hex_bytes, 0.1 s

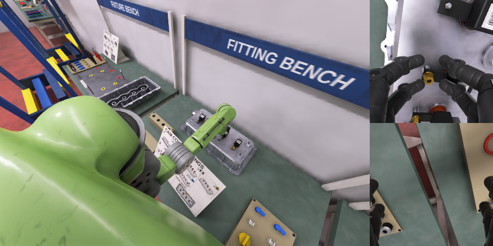R 460 636 -286, 0 100 0, -45 0 89, 126, tips 18 -74 147, 18 74 147, -18 74 147, -18 -74 147. L 222 694 422, 10 99 10, 53 -14 84, 16, tips 18 16 147, 18 -16 147, -18 -16 147, -18 19 147. Base. Head 38 53. Camera 803, 0 80 60, 100 0 0

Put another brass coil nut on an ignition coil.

8008008008008008000008008008008008008008008008008008008008607F37CF81280278BD0C80080D8008007E68008007F3800800800800800800800800800
